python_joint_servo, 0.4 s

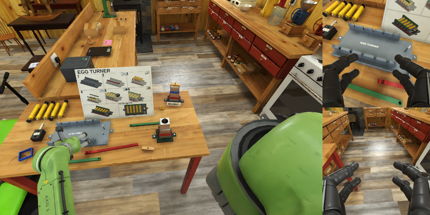R joints 95 18 7 83 88 -95 55, 243 -756 129, 81 -41 -42, -45 -89 0, 69, tips 18 -43 146, 18 43 146, -18 43 146, -18 -42 146. L joints -7 -26 68 66 21 -72 109, 625 120 106, 72 -11 -68, -15 -99 0, 73, tips 18 45 146, 18 -44 147, -18 -45 146, -18 45 147. Torso joints 735. Base. Camera 100 -43 732, 59 -34 -73, -50 -86 0
right.servo_j([1.662, 0.308, 0.128, 1.453, 1.535, -1.654, 0.955])
right.gripper.move(0.069)
right.move_thumb(0.018, -0.043, 0.146)
right.move_index(0.018, 0.043, 0.146)
right.move_middle(-0.018, 0.043, 0.146)
right.move_ring(-0.018, -0.042, 0.146)
left.servo_j([-0.130, -0.456, 1.185, 1.152, 0.368, -1.249, 1.897])
left.gripper.move(0.073)
left.move_thumb(0.018, 0.045, 0.146)
left.move_index(0.018, -0.044, 0.147)
left.move_middle(-0.018, -0.045, 0.146)
left.move_ring(-0.018, 0.045, 0.147)
torso.move(0.735)
base.move(0.000, 0.000, 0.000)

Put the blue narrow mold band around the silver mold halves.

right.move_ring(-0.018, -0.043, 0.146)
left.servo_j([0.083, -0.286, 1.102, 1.019, 0.483, -1.181, 1.691])
left.move_thumb(0.018, 0.044, 0.147)
left.move_index(0.018, -0.045, 0.147)
left.move_ring(-0.018, 0.045, 0.146)
